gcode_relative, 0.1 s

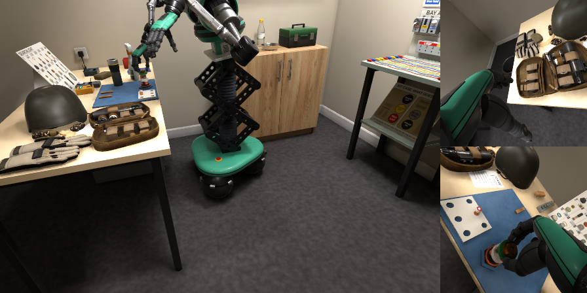R 455 -7 866, 0 1 -100, 88 48 0, 33, tips 15 23 125, 23 71 126, 7 71 126, -10 40 66, -21 39 59. L 346 478 1032, 0 1 -100, -85 -53 -1, 96, tips 15 12 123, 21 -106 124, 4 -106 125, -12 -107 122, -28 -104 102. Base. Camera 388 1541 1207, -19 -84 -51, -97 25 -5

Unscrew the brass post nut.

T1 G91 G1 X0.0 Y0.0 Z0.0 A0.0 B0.0 C0.0 S29.2
T1 M100 (thumb) 0.0 2.9 0.0
T1 M100 (index) 0.0 -3.5 0.0
T1 M100 (middle) 0.0 -3.1 0.4
